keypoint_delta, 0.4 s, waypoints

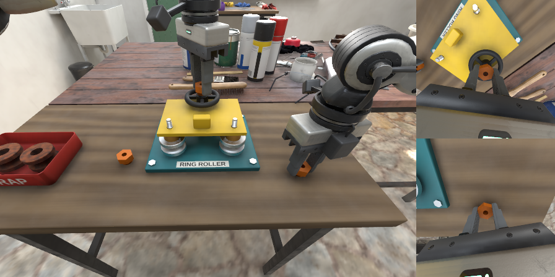R 189 277 212, 0 100 0, 98 0 22, 29. L -14 174 359, 0 100 0, -55 0 84, 29. Base. Head 0 43. Camera 1098, 0 68 73, 100 0 0

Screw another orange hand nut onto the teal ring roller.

R497445517530500502472500496 L499500500532500479468500521 B500500500
